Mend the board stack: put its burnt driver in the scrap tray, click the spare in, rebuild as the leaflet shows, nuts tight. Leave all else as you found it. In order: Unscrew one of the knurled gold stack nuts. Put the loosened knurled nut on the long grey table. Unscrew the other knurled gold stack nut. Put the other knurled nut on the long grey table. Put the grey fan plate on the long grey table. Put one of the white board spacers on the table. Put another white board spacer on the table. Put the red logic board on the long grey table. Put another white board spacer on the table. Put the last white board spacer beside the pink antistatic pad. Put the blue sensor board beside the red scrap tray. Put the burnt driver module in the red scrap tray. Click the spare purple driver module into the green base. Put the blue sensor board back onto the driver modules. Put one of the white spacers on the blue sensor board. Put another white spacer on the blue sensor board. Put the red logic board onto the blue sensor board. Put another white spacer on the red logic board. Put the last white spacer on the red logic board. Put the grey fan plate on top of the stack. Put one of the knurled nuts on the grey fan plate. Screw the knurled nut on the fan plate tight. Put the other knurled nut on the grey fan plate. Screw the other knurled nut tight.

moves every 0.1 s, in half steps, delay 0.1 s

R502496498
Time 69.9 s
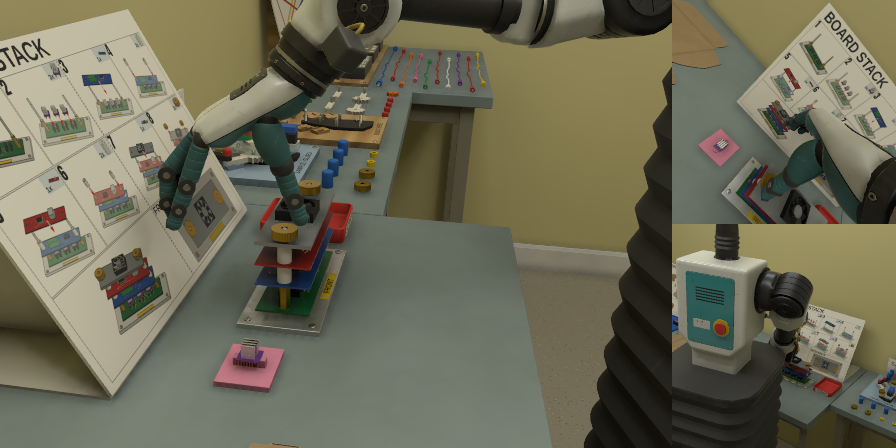C523 R481563402500600500400500490096t515488623i521606624m504606625r487607622l472604602e578513440

B499502500
B498508498
B496516496
B494524495
B492531494
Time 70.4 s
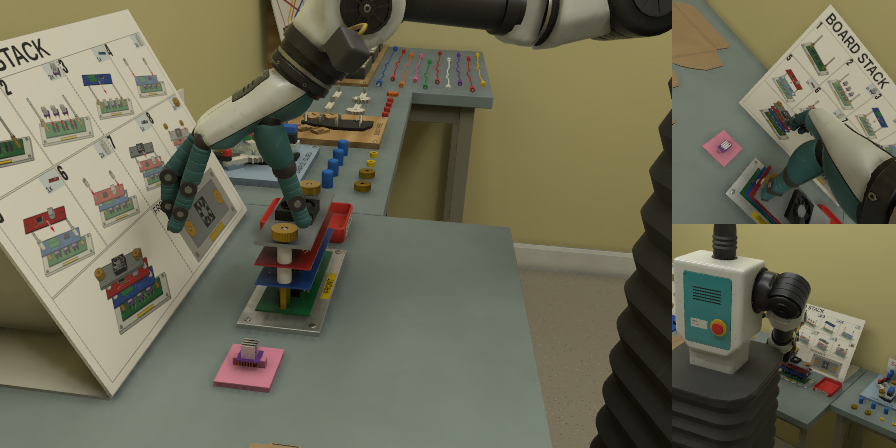C523 R482563399500600500400500491096t515488623i521606624m504606625r487607622l472604602e579513437

B491539492
B490545490
B488549489
R502498500 B487552489
B487555488
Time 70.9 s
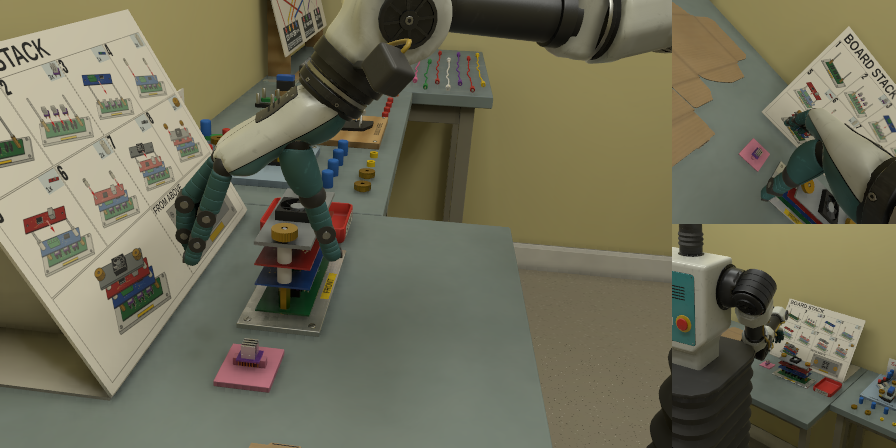C523 R489563382500600500400500494096t515488623i521606624m504606625r487607622l472604602e587513418

B487556488
B487555488
B487555488
B487552489
B488548490
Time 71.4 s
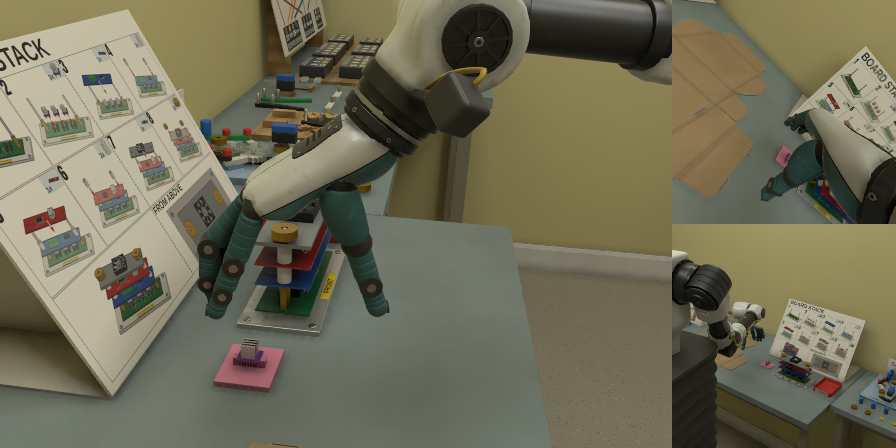C523 R498563360500600500400500499096t515488623i521606624m504606625r487607622l472604602e597513393

B490542491
B491537492
B493530493
B494523495
B496515497
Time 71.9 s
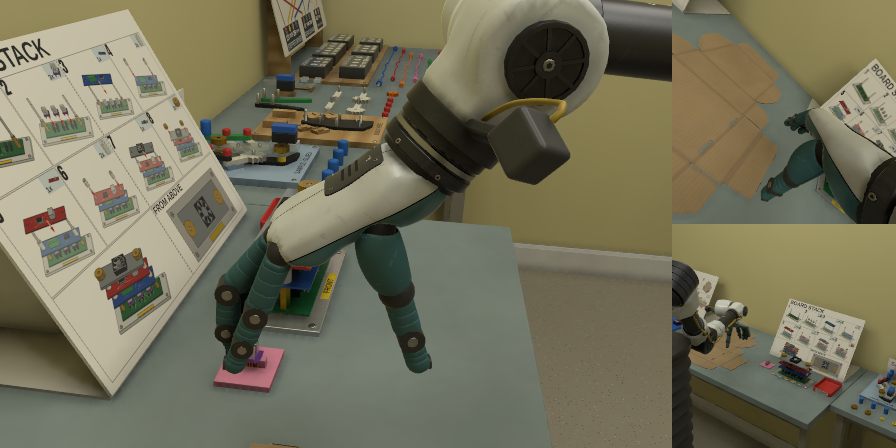C523 R503563344500600501400500502096t515488623i521606624m504606625r487607622l472604602e603513373

hold
hold
hold
hold
hold
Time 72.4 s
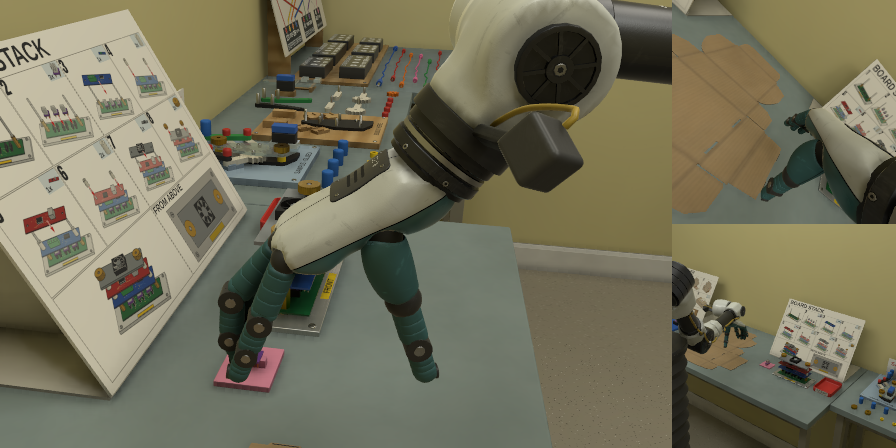C523 R503563343500600500400500502096t515488623i521606624m504606625r487607622l472604602e604513370

hold
hold
hold
hold
hold
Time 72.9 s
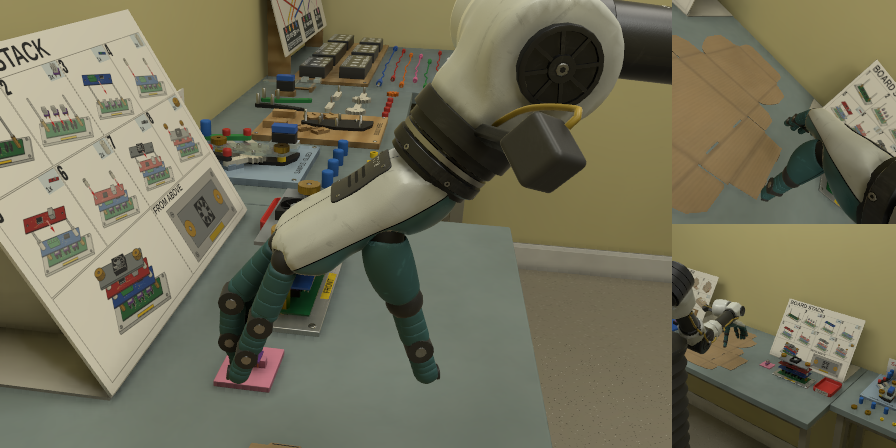C523 R503563343500600500400500502096t515488623i521606624m504606625r487607622l472604602e604513369

hold
hold
R498496502500502502500
R491494508501504506500
R483490518504508509500
R475486528505512515500
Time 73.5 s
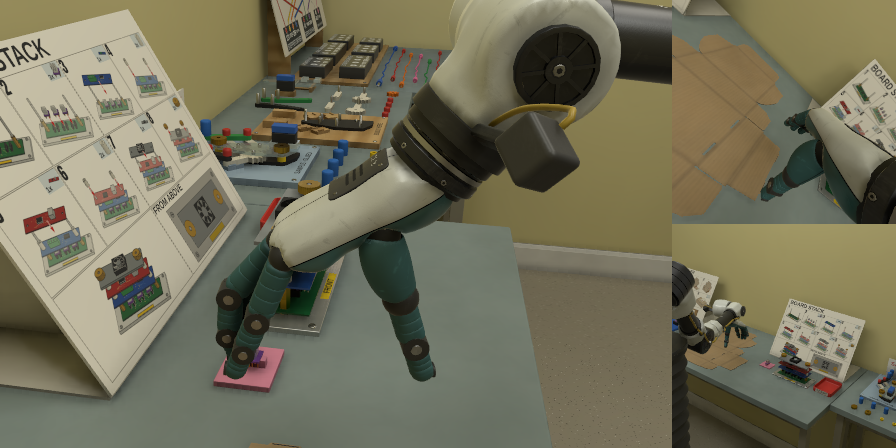C523 R502563344499600501400499503096t515488623i521606624m504606625r487607622l472604602e604513370

R467482537506516519500
R458476545507518525500
R453468550508518529500
R449462558509518535500
R445452562508518541500
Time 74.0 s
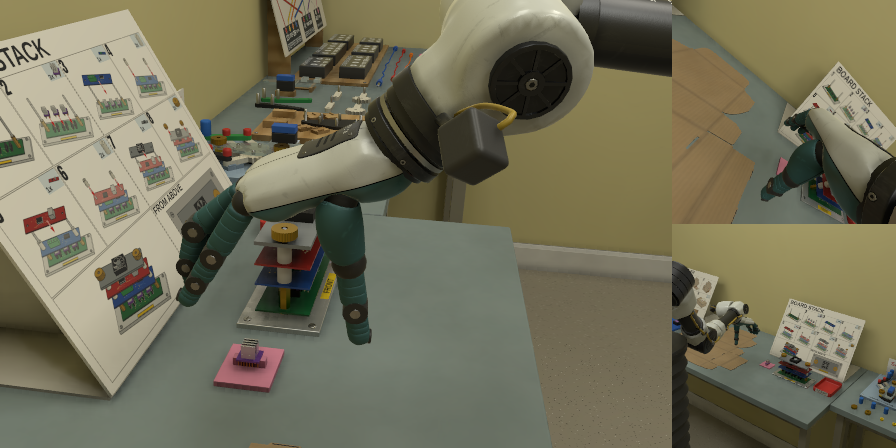C523 R492558354481598507403480516096t515488623i521606624m504606625r487607622l472604602e603512372

R443442563507516544500
R443432563508512547500
R445422560509508551500
R450418555509502551500
R455410548509494551500
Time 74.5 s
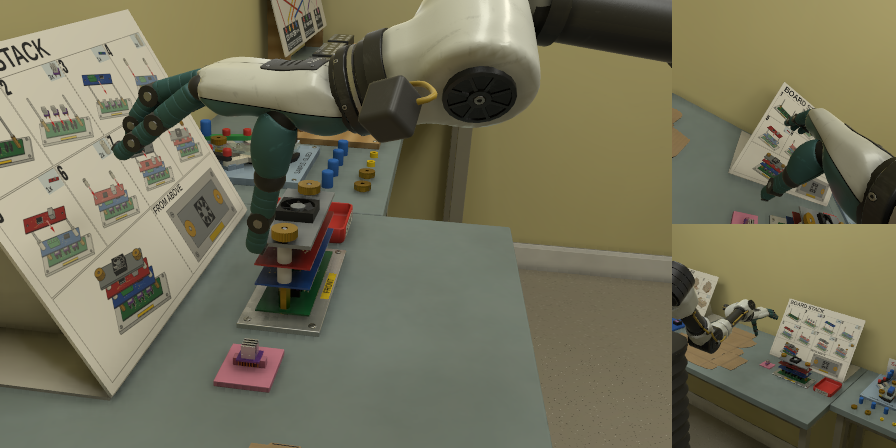C523 R476543372446583518421444525096t515488623i521606624m504606625r487607622l472604602e601512377

R461408539509488551500
R467408529508480547500
R475414519509474543500
R482420510512468536500
R490430500512462526500
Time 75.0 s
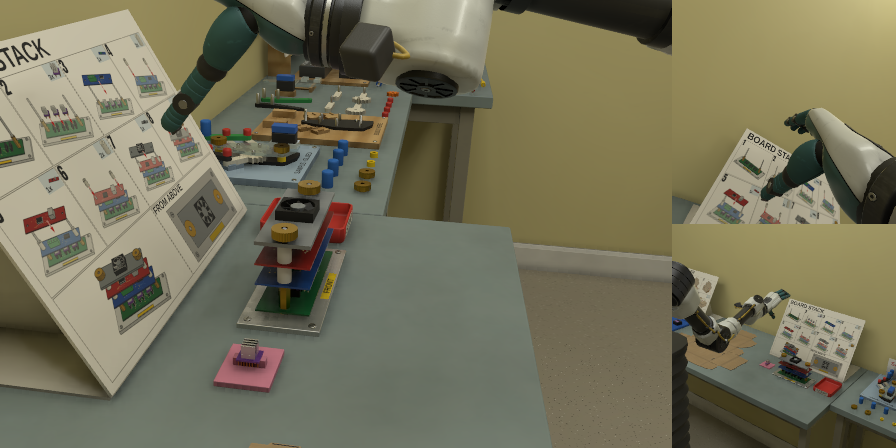C523 R465520381415551513450414511096t515488623i521606624m504606625r487607622l472604602e598511383

R497440496512456518500e489490535
R505456497512456508500
R512470500513456495500
R517486505513458485500
R521498514515464474500
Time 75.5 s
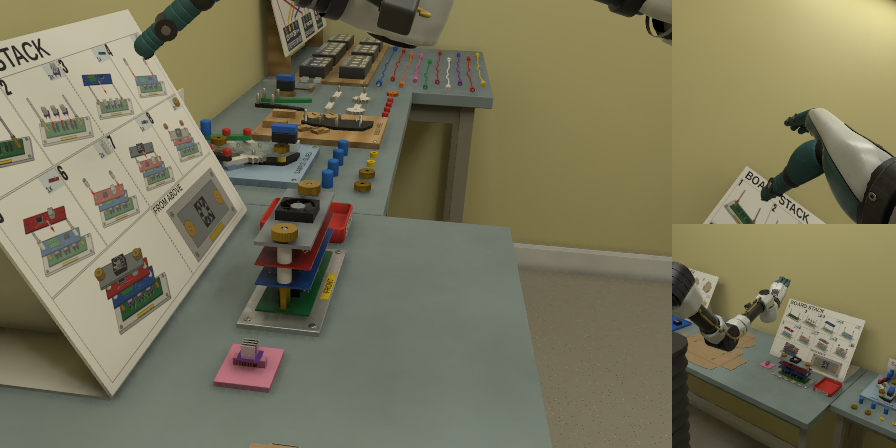C523 R463507380410541484461409485096t515488623i521606624m504606625r487607622l472604602e596508391

R523508524514470467500
R526514536514480458500
R531520551513488452500
R533520561512498451500
R537520572512506449500
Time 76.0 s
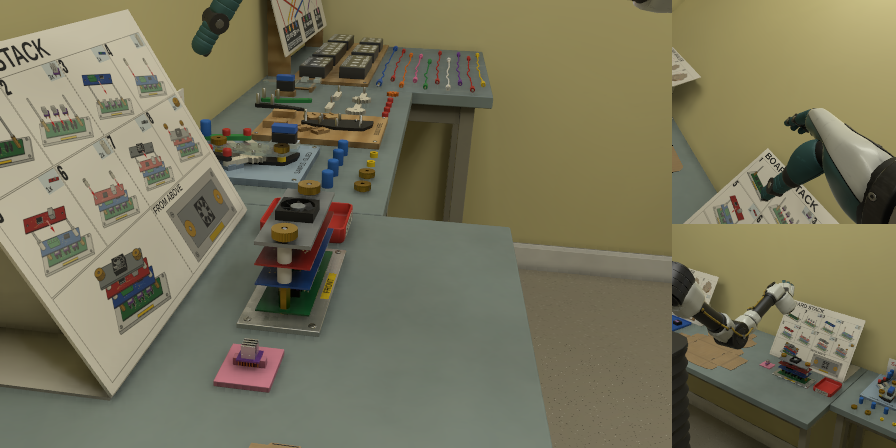C523 R470511388433568472441427464096t515488623i521606624m504606625r487607622l472604602e594505398

R538516578512516449500
R541510581510522451500
R542506583509528453500
R544500583508532458500
R543494579509534463500
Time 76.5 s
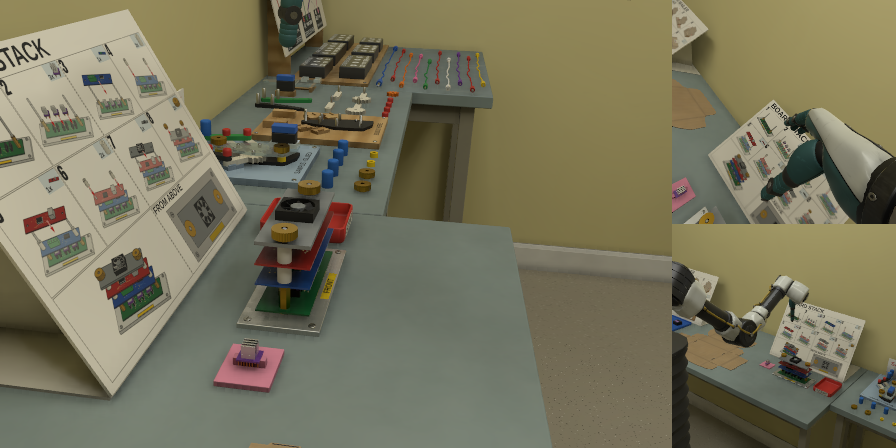C523 R481517409466593485412463470096t515488623i521606624m504606625r487607622l472604602e592502405

R544490573508536468500
R540488565507534472500
R538488557505532476500
R534486548504530481500
R528486537503526485500
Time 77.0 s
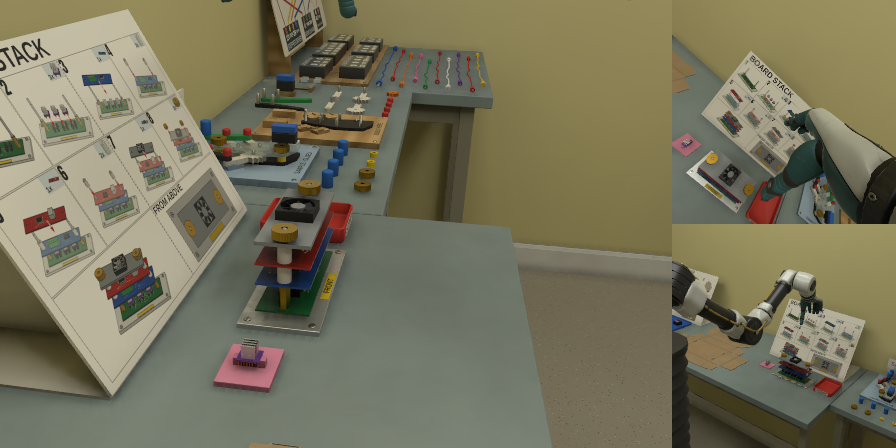C523 R492516429491600497400491499096t515488623i521606624m504606625r487607622l472604602e591499410

R523486530504520489500
R519490521505514493500
R513492512503508495500
hold
hold
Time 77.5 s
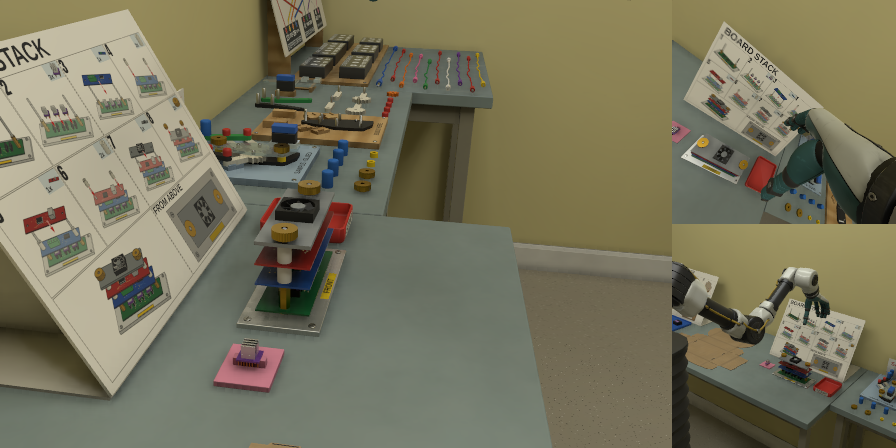C523 R498514436500600500401500515096t515488623i521606624m504606625r487607622l472604602e591498411

R501496496500500500500
hold
R504496497
R504502497
R504512497e501514504
R502524498e500526502
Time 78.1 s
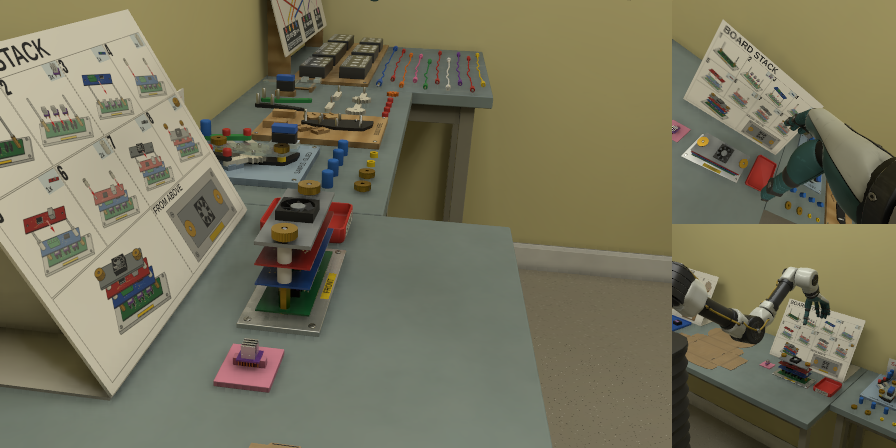C523 R498515436500600500401500516096t515488623i521606624m504606625r487607622l472604602e591498411

R502538498e500540502
R502546498e501546504
R502548498e501548504
R502544498e501548504
R502540498e499546504
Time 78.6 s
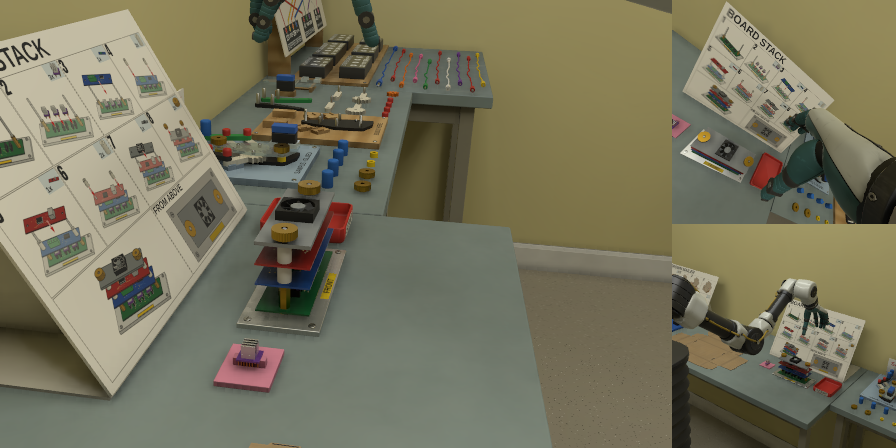C523 R498527436500600500401500516096t515488623i521606624m504606625r487607622l472604602e592508411

R504540497e499546504
R504536499e497544505
R502536500e497544505
R502538498e497546505
R502540498e496546503
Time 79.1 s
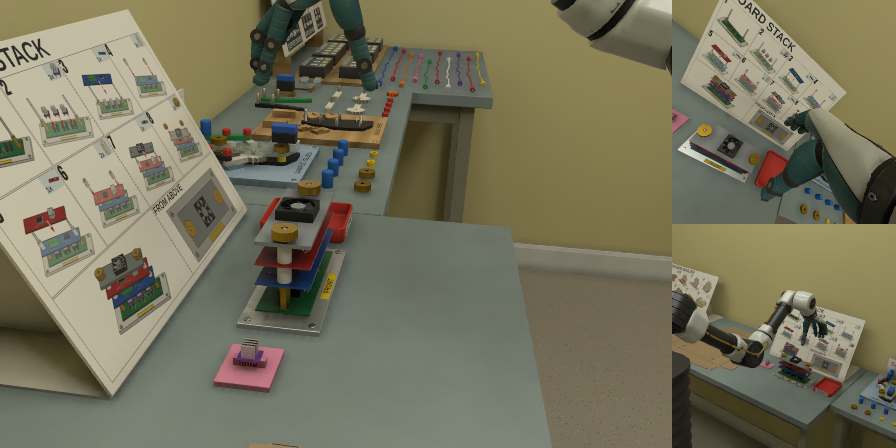C523 R498538436500600500401500516096t515488623i521606624m504606625r487607622l472604602e591521412

R504540497e497546505
R504538497e497546505
R502534498e495544505
R502536498e495546505
R502536498e495546505
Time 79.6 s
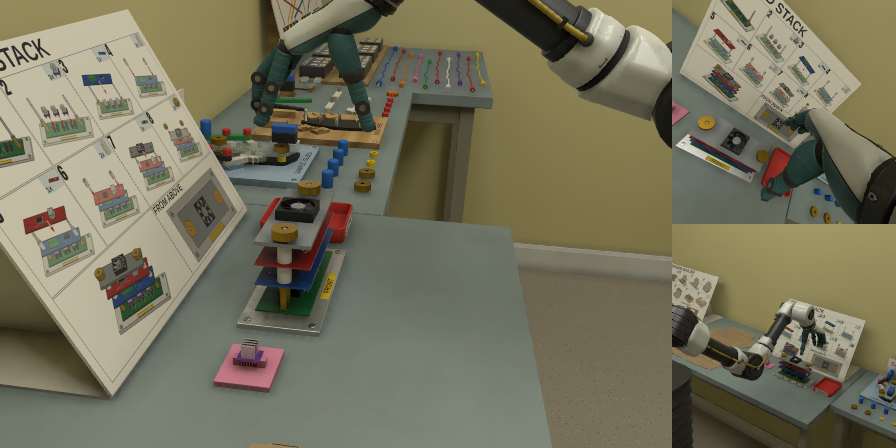C523 R498549436500600500401500516096t515488623i521606624m504606625r487607622l472604602e591533412

R504538497e497548505
R502528500e493544507
R502518500e491538508
hold
hold
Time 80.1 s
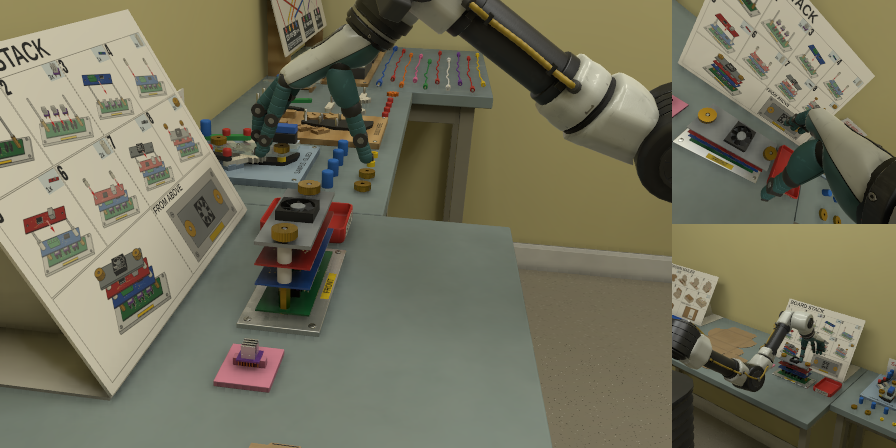C523 R498557436500600500401500516096t515488623i521606624m504606625r487607622l472604602e590545413

hold
hold
hold
R502500498
hold
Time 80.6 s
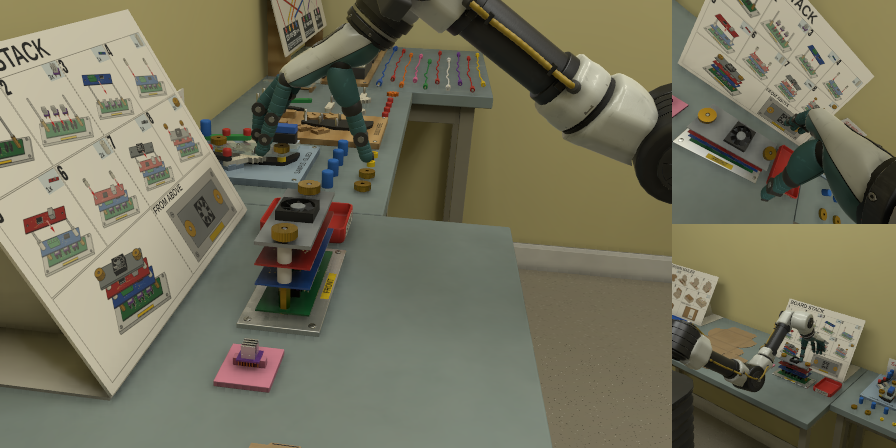C523 R498557436500600500401500516096t515488623i521606624m504606625r487607622l472604602e589546414

Ri501500500m501500500r500484501l500495502
Ri502500500r500456492l502471507
Rm502500500r502437465l506442492
Ri502500500r503451448l507440464
Rr503476456l505465455
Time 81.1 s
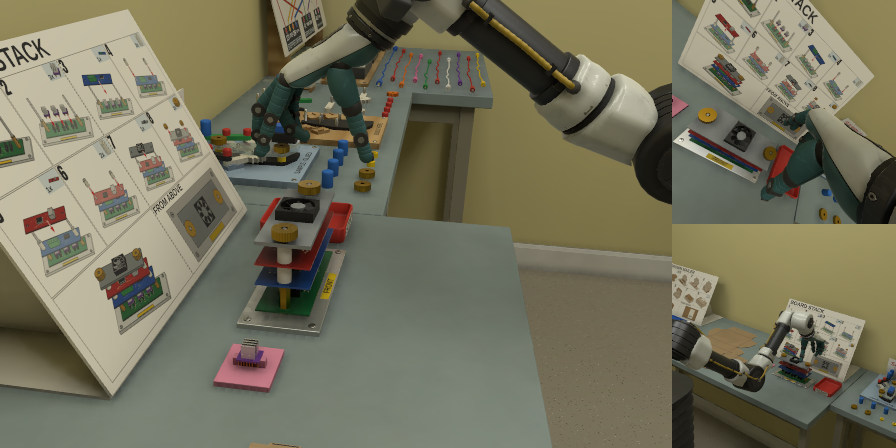C523 R498557436500600500401500516096t515488623i523606624m505606625r488551603l475560605e589546413

Rr501496478l501492466
Rl500501488
R502498498t500503501i500496501m500496500r500501496l501500494
R498514498t500512501i500485501m500488500
R492534500m500488500l500500497
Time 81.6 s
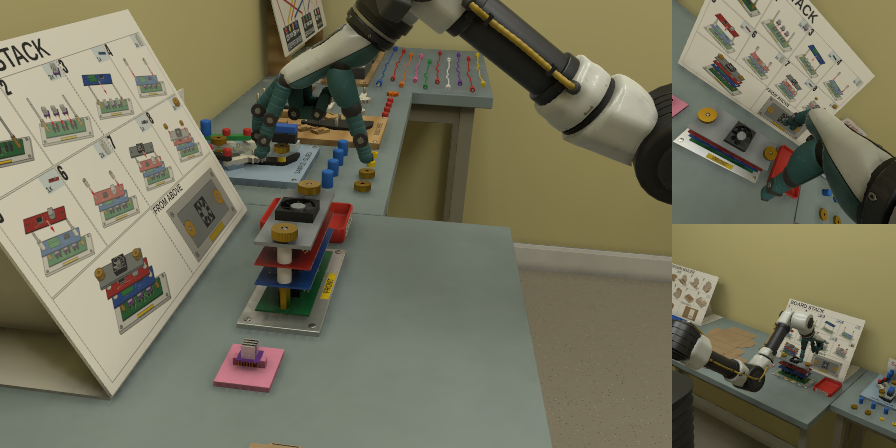C523 R498557436500600500401500516096t515489623i524603625m506604625r490540568l479539561e589546413

R494542499t500513500i500489500m500488500
R498532498t500511500i500489500m500488500
R502520498t500513500i500488500m500488500
R504512497t500514500i500489500m500488500
Rt500504500i500499500m500499500
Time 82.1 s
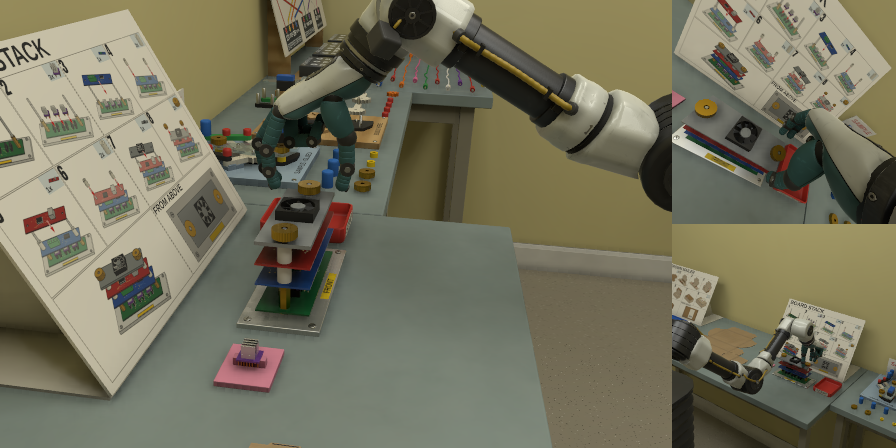C523 R497566437500600500401500516058t515509624i524581626m506584625r490540566l479539560e591548413

Rt501522497i499491499m500490498r500500498l500500498
Rt500503500i500497500m500495500r499500500l501500500
Ri500497500m500495500
Rr500500501l500500501
hold
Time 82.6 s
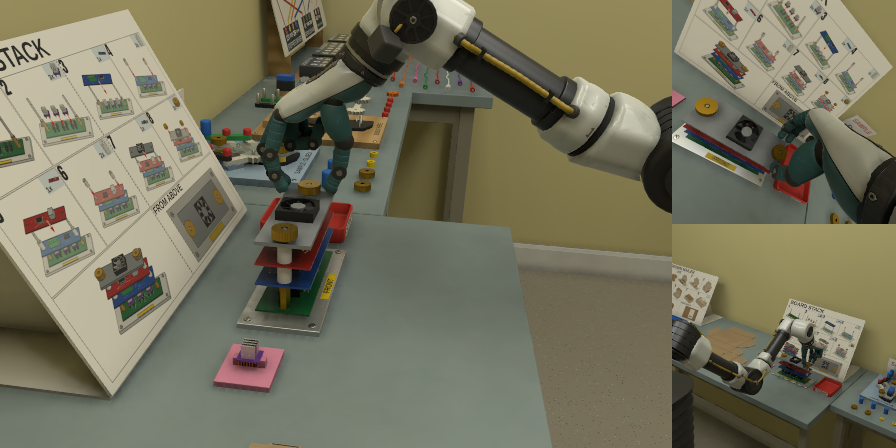C523 R497566437500600500401500516041t515519624i524575626m506576625r490540566l479539559e591548412

hold
R504494497
hold
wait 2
R517496505
R533496510
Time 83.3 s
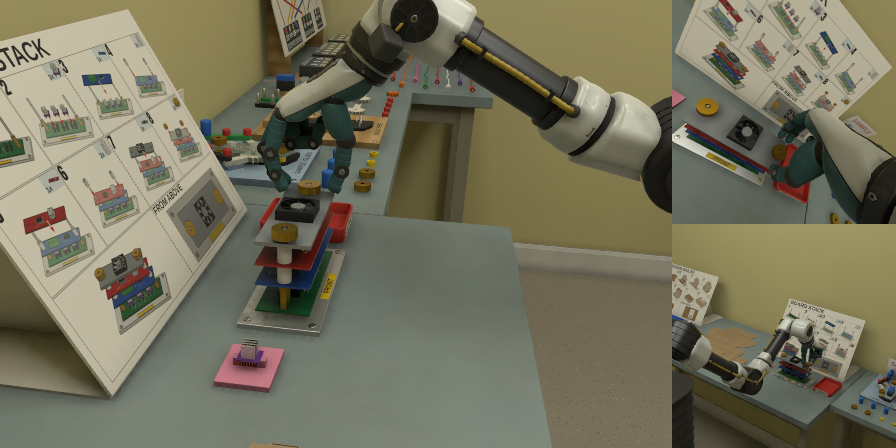C523 R497566436500600500401500516044t515517624i524576626m506576625r490540566l478539560e591548412

R531496500
R517496482
R507496474
R505498473i500494499
R505498473i500493499
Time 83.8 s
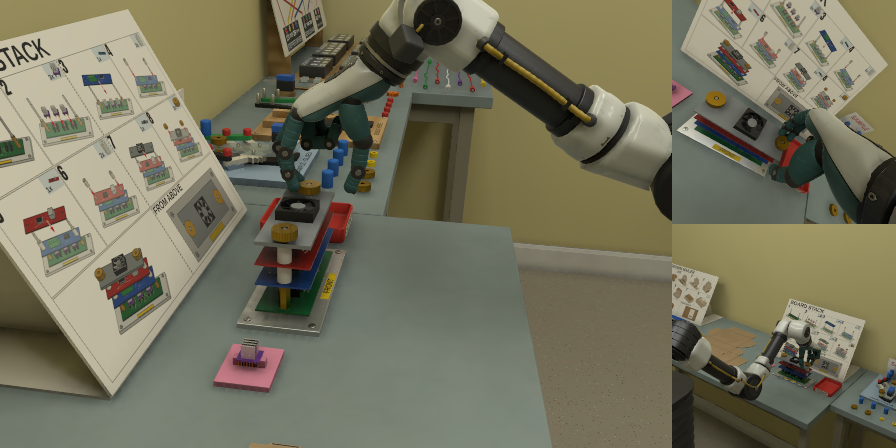C523 R501566435500600500401500516048t515517624i524580626m505580626r490540566l478539560e595551413

R505498474m502493499
R507498476m502490499
R512498479i500501500m501488498
R519498484m500488498
R526498487i500502501m499488498
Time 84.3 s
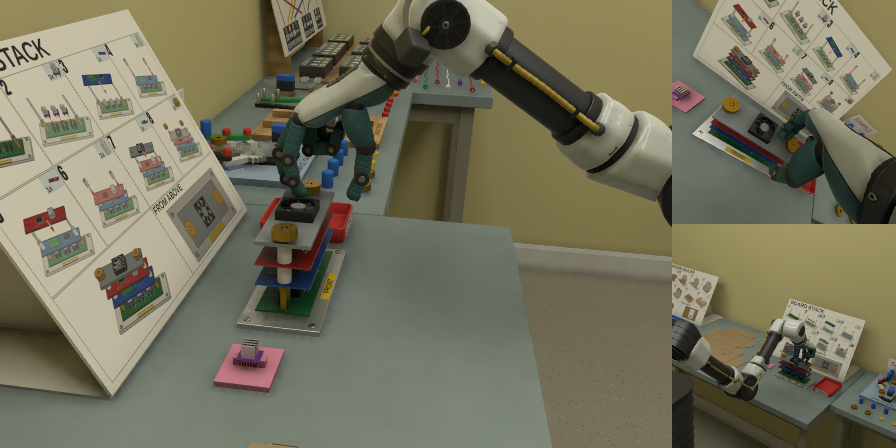C523 R503566430500600500401500515045t515517624i524574625m508580626r490540566l478539560e595553410

R525498493m499490498
R520496500i500501500m499497499
R510496510m500504501
R504498522m500506501
R499496527
